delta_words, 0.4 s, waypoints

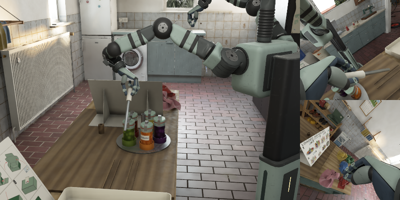R 249 157 1882, 0 100 0, -92 0 40, 0, tips 13 35 104, 20 42 105, 5 42 106, -8 35 51. L -89 402 1318, -3 94 -35, -100 0 10, 14, tips 12 -25 104, 20 -51 105, 5 -53 105, -9 -36 47. Base. Camera 720, 0 31 95, 100 0 0

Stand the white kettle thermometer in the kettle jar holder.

R right 3 up 3 near 4 tipaway 0t501504499i499498500m500498499r500500500 L right 2 up 2 near 3 tipaway 0 close 14t501486496i498506497m500507497r500500500 B500500500
